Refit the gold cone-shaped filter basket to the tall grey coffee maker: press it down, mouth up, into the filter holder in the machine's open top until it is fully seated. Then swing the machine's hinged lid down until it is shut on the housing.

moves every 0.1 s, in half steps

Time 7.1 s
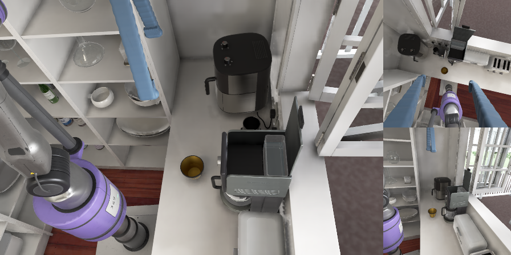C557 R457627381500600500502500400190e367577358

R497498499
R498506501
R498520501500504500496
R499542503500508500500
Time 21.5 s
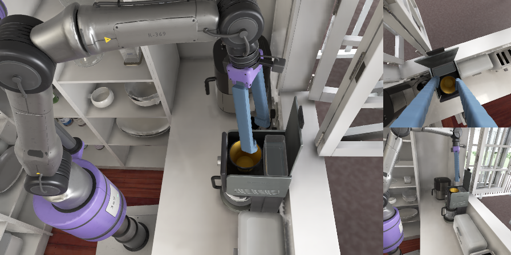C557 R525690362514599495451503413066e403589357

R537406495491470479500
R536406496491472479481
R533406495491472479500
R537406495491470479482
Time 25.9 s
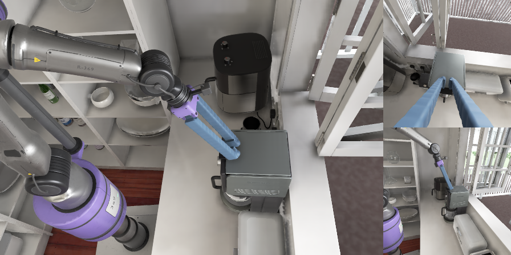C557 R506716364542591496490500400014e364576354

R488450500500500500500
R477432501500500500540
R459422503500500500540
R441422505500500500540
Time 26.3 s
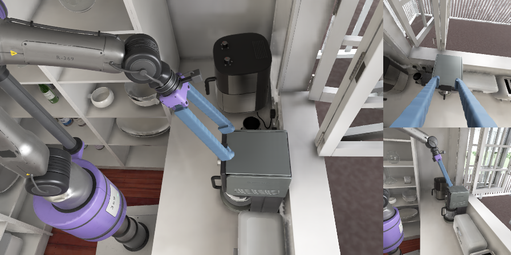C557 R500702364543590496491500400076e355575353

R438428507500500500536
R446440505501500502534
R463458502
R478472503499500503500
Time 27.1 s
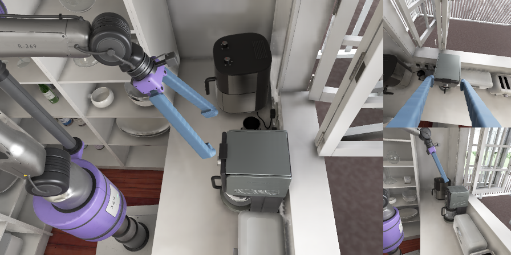C557 R488690365542591496491500400119e339575351

hold
hold
R500498500
hold
hold
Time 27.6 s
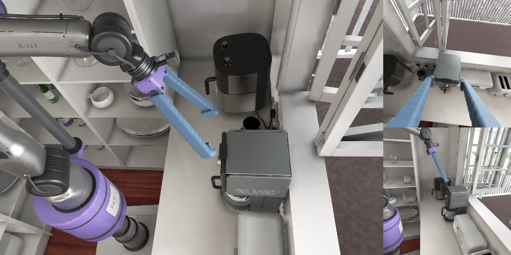C557 R489690365542591496491500400119e340575351

R500498500
hold
hold
hold
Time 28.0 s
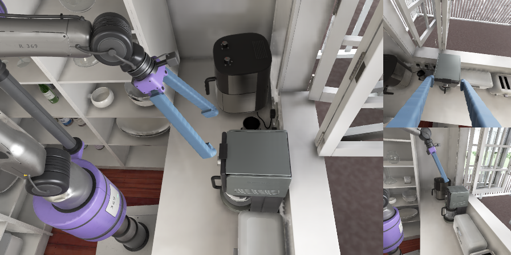C557 R489690365542591496491500400119e340575351

hold
hold
hold
hold
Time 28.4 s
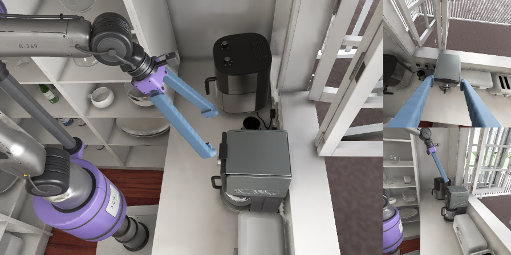C557 R489690365542591496491500400119e340575351

done
